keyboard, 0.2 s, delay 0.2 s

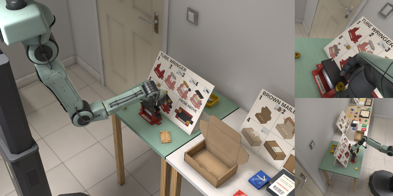R 34 1375 1484, 0 100 0, 36 0 93, 43, tips 17 23 149, 31 85 150, 8 85 149, -13 48 80. Base. Camera 1479, 0 66 75, 100 0 0

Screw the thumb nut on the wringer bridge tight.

> a2 s5 q5 x4 thumb 0 2 -1
